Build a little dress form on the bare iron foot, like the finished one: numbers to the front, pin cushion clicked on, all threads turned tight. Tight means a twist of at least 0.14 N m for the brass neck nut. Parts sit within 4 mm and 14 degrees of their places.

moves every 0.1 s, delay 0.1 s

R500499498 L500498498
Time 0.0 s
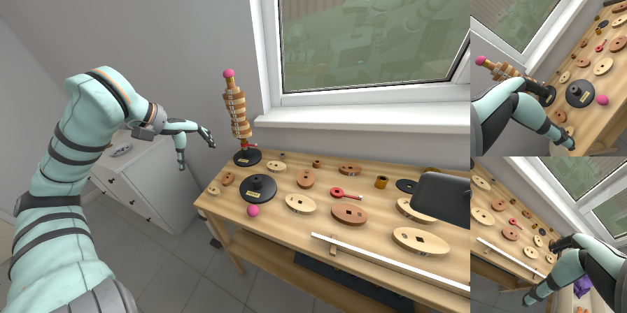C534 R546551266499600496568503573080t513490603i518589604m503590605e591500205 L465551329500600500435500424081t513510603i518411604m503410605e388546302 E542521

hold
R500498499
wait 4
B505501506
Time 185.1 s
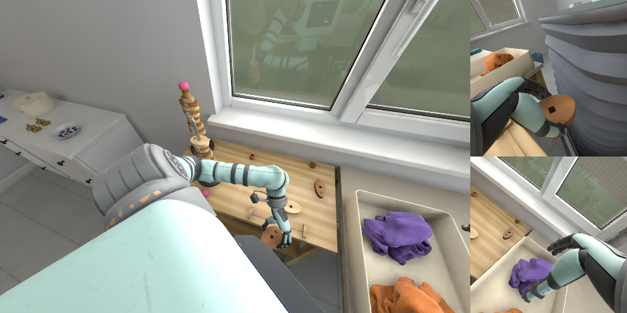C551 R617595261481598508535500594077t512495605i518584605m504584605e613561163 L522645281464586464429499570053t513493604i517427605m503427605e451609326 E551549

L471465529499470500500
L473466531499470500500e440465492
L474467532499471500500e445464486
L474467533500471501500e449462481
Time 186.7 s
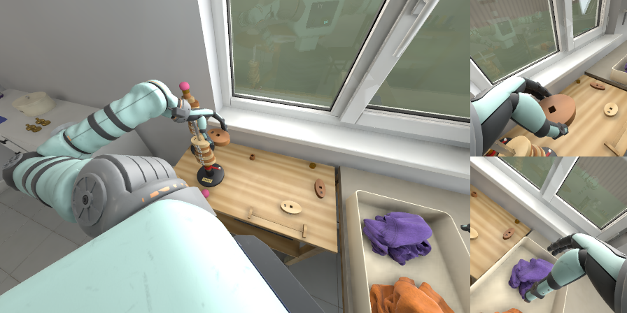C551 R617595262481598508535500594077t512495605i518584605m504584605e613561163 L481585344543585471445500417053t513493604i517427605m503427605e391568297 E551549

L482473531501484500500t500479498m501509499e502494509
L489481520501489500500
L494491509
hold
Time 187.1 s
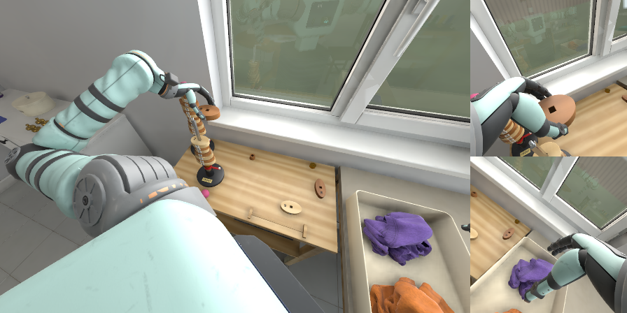C551 R617595261481598507535500594077t512495605i518584605m504584605e613561163 L474574358549586483467500406053t513493604i518428605m503427605e391565301 E551549

L499498499
hold
hold
L493499499
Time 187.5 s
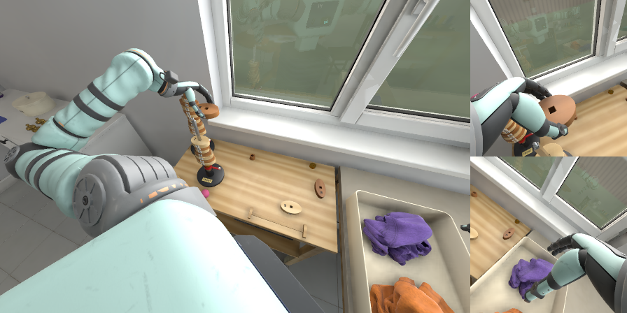C551 R617595262481598508535500594077t512495605i518584605m504584605e613561163 L474573359549586484468500405053t512493605i518428605m504427605e391565301 E551549

L485499498500499500500
L480499497e498511487
L478500497e501518489
L480501498e501514490
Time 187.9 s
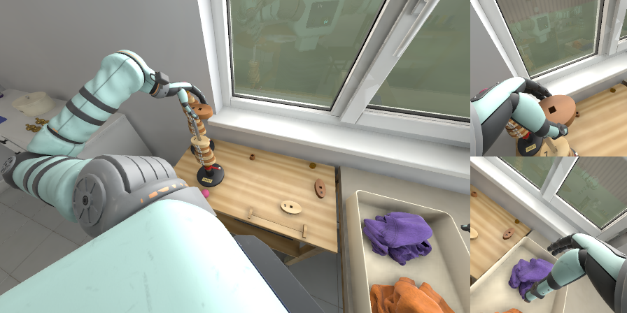C551 R617595261481598508535500594077t512495605i518584605m504584605e613561163 L467573358549586484469500405053t512493605i518428605m504427605e391567297 E551549

L484501498499499501500e500506492
L489501498e499504493
L494500499e499502496
L497502499e499502496
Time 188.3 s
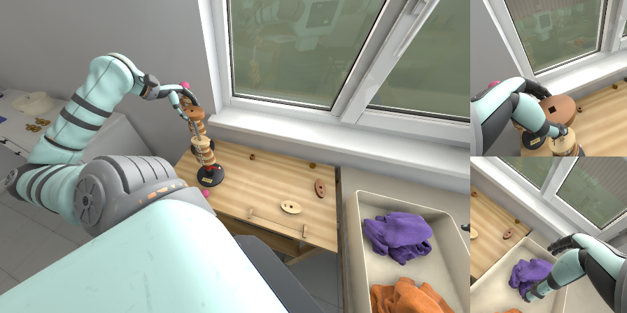C551 R617595261481598508535500594077t512495605i518584605m504584605e614561163 L461575358549586484469499405053t512493605i518428605m504427605e391572293 E551549

L499505499
L500506499t502478497
L500508499
L500510499
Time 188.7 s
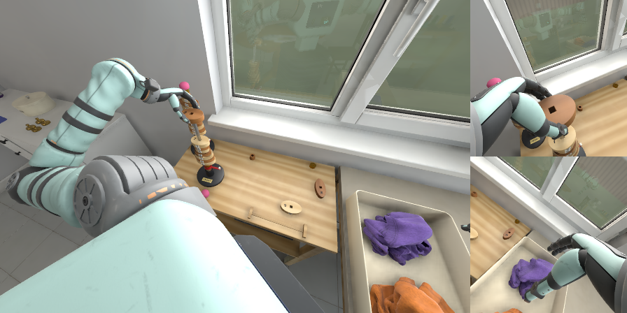C551 R617595261481598508535500594077t512495605i518584605m504584605e613561163 L461577358548586484469499405053t512493605i518428605m504427605e391573292 E551549

L500510499
L500505499
hold
L500499499
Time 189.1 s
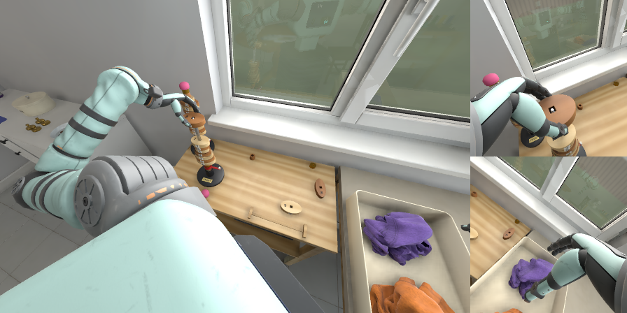C551 R617595261481598508535500594077t512495605i518584605m504584605e613561163 L461581358548586484469499405053t513493605i518428605m504427605e392576290 E551549

hold
L500501499
L500513499
L500527499
L500536500e511530488
